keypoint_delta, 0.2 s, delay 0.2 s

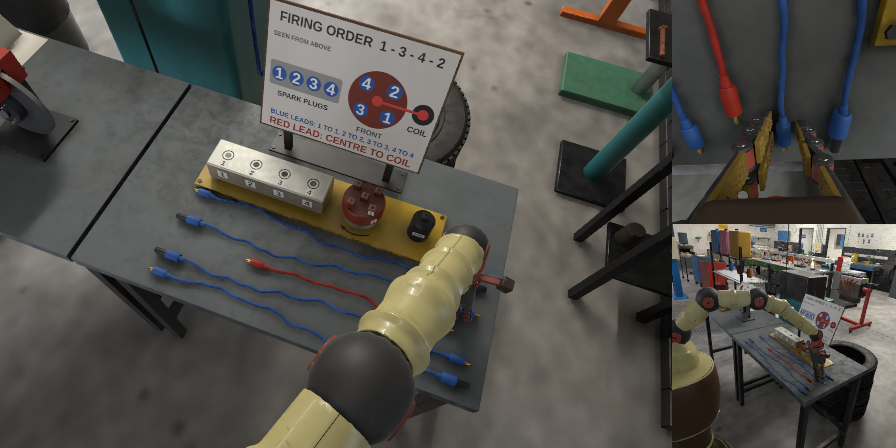R 357 966 309, 29 95 -10, 33 0 95, 28. Base. Camera 993, 6 88 47, 100 -7 0

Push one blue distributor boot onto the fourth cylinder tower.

R500502501510498525492499472 B500500500
